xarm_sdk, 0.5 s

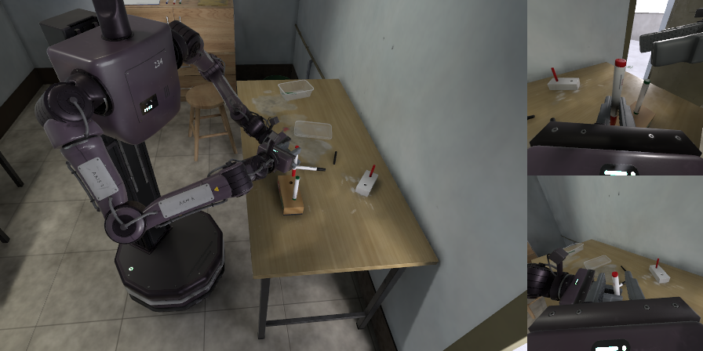R 507 172 949, 21 94 -26, 98 -21 0, 35. L 514 209 854, 92 -25 -30, -26 -96 0, 13. Base. Camera 748 -595 1614, -29 65 -71, 90 43 3
right.set_servo_cartesian([506.6, 171.9, 948.6, 179.2, -75.0, 78.6])
right.set_gripper_position(270)
left.set_servo_cartesian([514.0, 209.0, 853.9, -179.6, -72.6, -15.8])
left.set_gripper_position(98)
base.move(0.0, 0.0, 0.0)

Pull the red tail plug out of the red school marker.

right.set_servo_cartesian([509.6, 187.6, 943.3, 178.4, -75.4, 79.3])
right.set_gripper_position(201)
left.set_servo_cartesian([514.0, 209.5, 854.0, -179.6, -72.6, -15.7])
left.set_gripper_position(0)
base.move(-0.1, 0.0, 0.0)
